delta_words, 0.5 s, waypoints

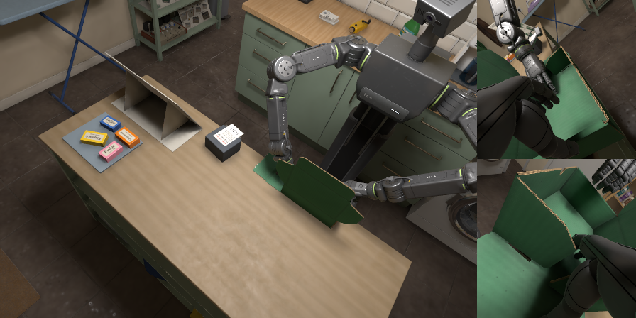R 351 1078 668, -2 100 -4, 78 -1 -62, 81, tips 12 -29 91, 17 108 92, 3 109 92, -11 103 94, -24 99 77. L 544 983 572, -5 100 2, 85 5 -53, 59, tips 13 -4 104, 18 -74 105, 4 -76 105, -11 -75 102, -23 -75 91. Base. Camera 1918, 9 81 58, 99 -12 0

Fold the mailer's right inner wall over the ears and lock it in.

R left 1 down 9 away 1 tipaway 1 tipright 1t501501501i500500500m500498502r500499500l500501499 L left 80 down 38 away 2 tipnear 3 ccw 5 tipright 2 close 1t500500500i500500500m500501500r500499500l500500500 B500500500
